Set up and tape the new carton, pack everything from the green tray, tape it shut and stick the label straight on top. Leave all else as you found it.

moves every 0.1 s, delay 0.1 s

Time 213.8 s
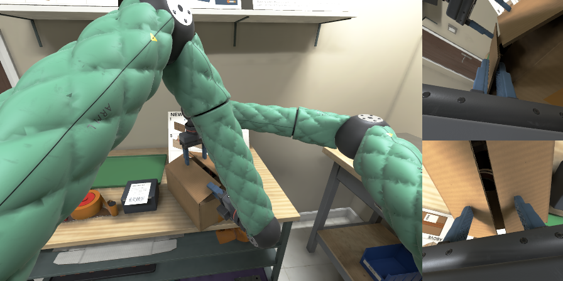C526 R484606419501600500417501444070e595551358 L498607380438502579528594520014e477491340

hold
hold
hold
L508498487
L517497475
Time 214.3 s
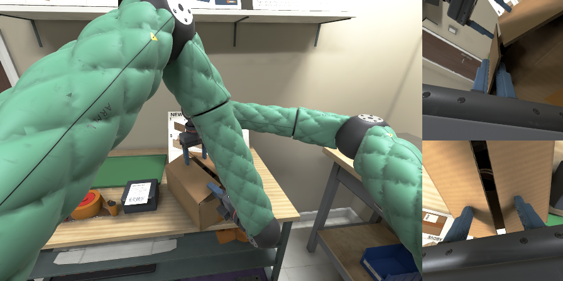C526 R484606419500600500417501444070e595551359 L498606380439502579528594520014e477491340

L522498469
R498503500 L516497472500500498532
R498506499 L490489479501496489500
R497509499 L460480488503492479500e446478505
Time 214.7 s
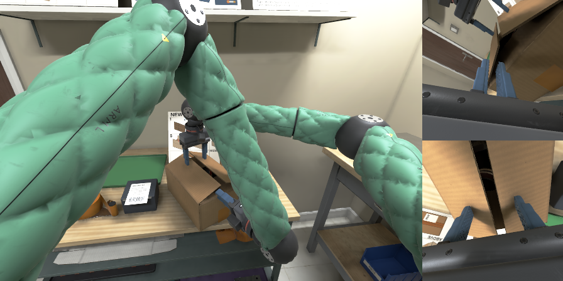C526 R484606419500600500417500444070e594551359 L506606369439502579529594520014e483492339

R496512499 L443476495504490473500e429468500
R497512499 L441476495504489472500e419470497
R499512499 L443481495504488473500e412480497
R499512499 L444487498505488474500
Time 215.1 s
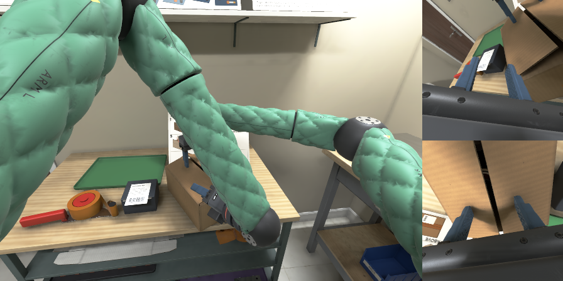C526 R484609419501600500417501444069e594553359 L487598366433521572556577529046e455480339

R500513499 L443495501505486475500
R500511499 L442500503504484477500
R500508499 L441506504504483477500
R500505499 L441509505505482477500e412517485
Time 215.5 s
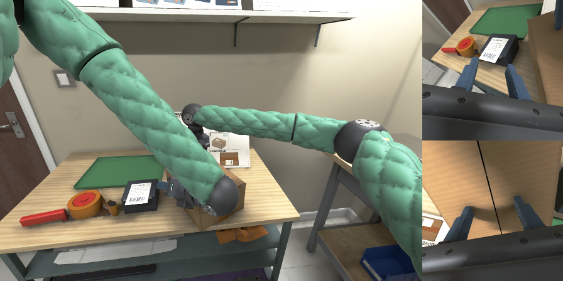C526 R484612419500600500417500444069e595555359 L463595366432542560572551547046e417477335

L440512506505481478500e413521481
L442513506504481480500e418525478
L444515507503480481500e424529476
L445516507503478483500e432531475
